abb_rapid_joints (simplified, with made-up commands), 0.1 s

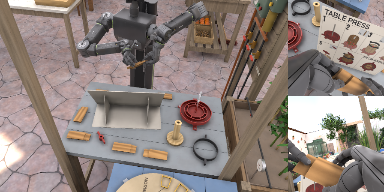R joints 72 7 -83 121 -7 -74 130, 425 204 1043, 31 87 -37, 88 -12 46, 49, tips 13 7 104, 20 69 106, 6 67 105, -9 36 47, -19 35 43. L joints 12 131 -1 126 132 -50 107, 412 262 1074, 21 -76 -62, -39 -64 66, 3, tips 12 -29 105, 21 -44 106, 5 -46 105, -8 -35 48, -18 -34 44. Torso joints 623. Base. Camera 1407 707 1837, -66 -29 -69, -43 90 3
T_ROB_R: MoveAbsJ [72.4,7.2,-82.5,121.5,-7.4,-73.8,129.8], v10, fine, tool0;
T_ROB_R: g_MoveTo 48.6;
T_ROB_R: Set_thumb [12.7,6.7,104.3];
T_ROB_R: Set_index [19.8,68.6,105.6];
T_ROB_R: Set_middle [5.6,67.3,105.3];
T_ROB_R: Set_ring [-8.9,36.1,46.9];
T_ROB_R: Set_little [-18.5,35.5,42.5];
T_ROB_L: MoveAbsJ [12.4,131.3,-0.7,126.2,131.9,-50.2,107.3], v10, fine, tool0;
T_ROB_L: g_MoveTo 3.0;
T_ROB_L: Set_thumb [12.2,-29.4,104.8];
T_ROB_L: Set_index [21.3,-43.8,106.0];
T_ROB_L: Set_middle [4.7,-46.2,105.5];
T_ROB_L: Set_ring [-8.1,-34.6,47.8];
T_ROB_L: Set_little [-18.0,-33.5,43.5];
Set_torso [623.5];
Set_base [0.0,0.0,0.0];

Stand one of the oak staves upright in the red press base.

T_ROB_R: MoveAbsJ [72.9,12.3,-80.4,129.2,-4.6,-76.4,127.9], v400, fine, tool0;
T_ROB_R: g_MoveTo 58.0;
T_ROB_R: Set_thumb [12.7,2.8,104.3];
T_ROB_R: Set_index [19.8,72.4,105.6];
T_ROB_R: Set_middle [5.6,72.9,105.3];
T_ROB_R: Set_ring [-8.9,35.1,47.9];
T_ROB_R: Set_little [-18.5,34.5,43.5];
T_ROB_L: MoveAbsJ [12.4,131.5,-0.8,126.1,131.7,-50.4,107.4], v10, fine, tool0;
T_ROB_L: g_MoveTo 0.0;
T_ROB_L: Set_thumb [15.0,-49.1,97.1];
T_ROB_L: Set_index [17.3,-32.4,101.2];
T_ROB_L: Set_middle [4.4,-38.2,101.5];
T_ROB_L: Set_ring [-8.2,-34.7,47.5];
T_ROB_L: Set_little [-17.7,-33.6,43.6];
